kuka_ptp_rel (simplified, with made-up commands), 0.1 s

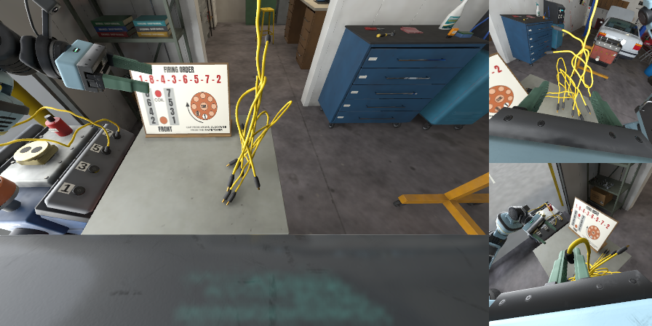R joints 137 28 -80 81 117 -69 4, 491 -21 1447, 38 67 -64, 86 -50 -1, 14. L joints 77 61 -42 101 127 -62 -43, 492 224 1245, 25 -90 -35, -96 -27 -1, 80. Torso joints 497. Base. Head 0 52. Camera 116 0 1414, 62 0 -79, 0 -100 0

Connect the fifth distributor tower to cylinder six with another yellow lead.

R: PTP_REL {A1 0.12, A2 -0.02, A3 0.03, A4 0.01, A5 0.00, A6 -0.03, A7 0.06}
R: GRIP(0.0)
L: PTP_REL {A1 2.27, A2 -2.58, A3 -2.23, A4 1.19, A5 -3.04, A6 2.17, A7 3.77}
